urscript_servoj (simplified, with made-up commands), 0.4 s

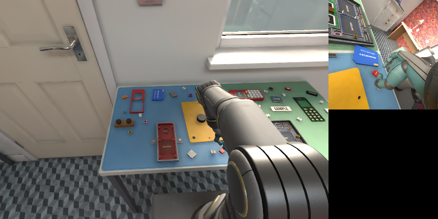R joints 48 -8 47 126 -16 90 146, 276 -65 825, 0 0 -100, -81 -58 0, 12, tips 14 22 91, 15 57 92, 6 36 63. Torso joints 355. Base. Head -3 48. Camera 18 155 1326, 67 -4 -74, -5 -100 0
servoj([0.8452, -0.1469, 0.8242, 2.1945, -0.2797, 1.5677, 2.5408])
rq_move(217)
set_thumb([0.014, 0.022, 0.091])
set_index([0.015, 0.057, 0.092])
set_middle([0.006, 0.036, 0.063])
set_torso([0.355])
set_base([0.000, 0.000, 0.0000])
set_head([-0.0532, 0.8385])

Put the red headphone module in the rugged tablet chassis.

servoj([0.8478, -0.1009, 0.8335, 2.2028, -0.2995, 1.5474, 2.5809])
set_head([-0.0560, 0.8386])
